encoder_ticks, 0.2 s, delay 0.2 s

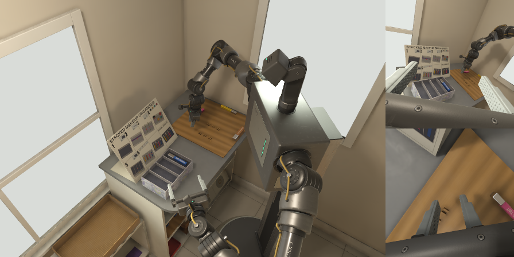R joints 76 79 -122 107 -41 -24 -78, 339 -557 105, 13 -12 -98, 16 -98 14, 36. L joints 39 59 -51 128 -20 14 -110, 434 114 426, 18 -98 -7, -98 -19 8, 110. Torso joints 903. Base. Camera 479 778 1381, -8 -71 -70, -99 11 0
2917,2945,657,3262,1578,1779,1156,36,2491,2717,1463,3503,1823,2207,791,110,903,0,0,2048

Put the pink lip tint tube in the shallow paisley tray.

2883,2991,644,3051,1628,2006,758,36,2492,2717,1463,3502,1822,2206,791,110,903,0,0,2048
